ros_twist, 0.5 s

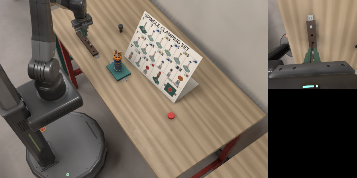R 381 229 929, 0 0 -100, 100 -1 0, 7. Base. Camera -72 -977 2249, 30 46 -83, 83 -55 0

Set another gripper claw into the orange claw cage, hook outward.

twist: {linear: {x: 0.007, y: -0.121, z: 0.127}, angular: {x: 0.09, y: -0.01, z: -0.44}}
gripper: {position: 0.000}
cmd_vel: {linear: {x: 0.000, y: 0.000}, angular: {z: 0.000}}
